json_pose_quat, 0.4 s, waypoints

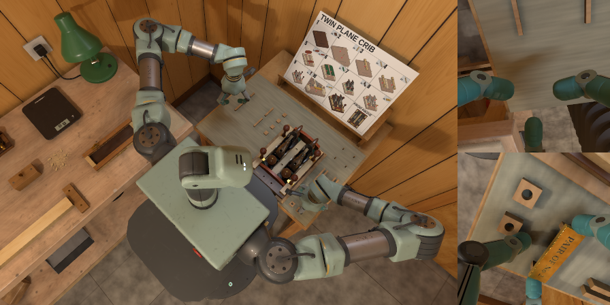R 337 -199 19, 0 0 -100, 100 -1 0, 56, tips 0 -12 147, 42 24 146, -42 24 146. L 427 286 151, 0 0 -100, 34 -94 0, 40, tips 0 28 133, 24 -14 132, -24 -14 133. Base. Camera -53 -159 1153, 28 27 -92, 70 -72 0
{"right": {"position": [0.337, -0.199, 0.019], "rotation": [0.001, 0.709, 0.705, 0.001], "gripper": 0.056, "thumb": [0.000, -0.012, 0.147], "index": [0.042, 0.024, 0.146], "middle": [-0.042, 0.024, 0.146]}, "left": {"position": [0.427, 0.286, 0.151], "rotation": [0.000, -0.985, -0.175, 0.001], "gripper": 0.040, "thumb": [0.000, 0.028, 0.133], "index": [0.024, -0.014, 0.132], "middle": [-0.024, -0.014, 0.133]}, "base": [0.000, 0.000, 0.000]}

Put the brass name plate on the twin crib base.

{"right": {"position": [0.334, -0.186, 0.125], "gripper": 0.041, "thumb": [0.000, -0.012, 0.146], "index": [0.034, 0.024, 0.146], "middle": [-0.034, 0.023, 0.145]}}
